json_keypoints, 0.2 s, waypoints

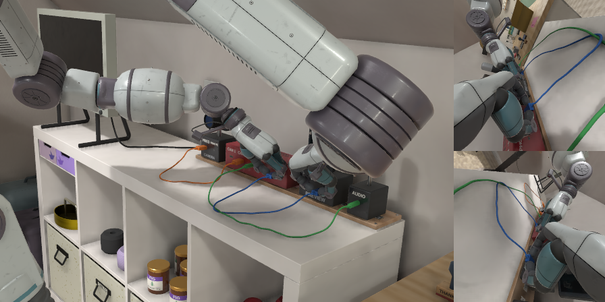R 667 -232 47, 54 -4 -84, 15 99 5, 5, tips 24 39 133, 27 74 136, 9 56 78. L 692 -81 46, 52 -14 -84, 16 99 -7, 5, tips 25 -39 133, 27 -74 135, 9 -56 78. Camera -396 -849 493, 73 63 -28, 66 -75 3
{"right": {"points": [603.0, -227.3, 148.6, 665.5, -243.9, 46.8, 669.1, -219.2, 48.0], "thumb": [24.1, 39.4, 133.3], "index": [26.7, 73.9, 135.8], "middle": [8.8, 55.8, 78.0]}, "left": {"points": [629.4, -64.2, 146.6, 694.1, -68.4, 44.8, 690.1, -93.5, 46.5], "thumb": [24.9, -38.9, 132.8], "index": [26.7, -73.9, 134.8], "middle": [8.8, -55.6, 77.9]}}

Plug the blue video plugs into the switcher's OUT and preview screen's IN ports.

{"right": {"points": [606.4, -227.2, 148.3, 669.3, -241.4, 46.6, 672.2, -221.6, 47.6], "thumb": [24.2, 53.4, 127.2], "index": [29.1, 60.8, 128.7], "middle": [8.8, 55.5, 78.2]}, "left": {"points": [631.4, -65.5, 146.2, 696.4, -72.2, 45.0, 693.3, -91.9, 46.3], "thumb": [25.2, -50.9, 127.8], "index": [28.8, -62.8, 128.7], "middle": [8.8, -55.3, 78.1]}}
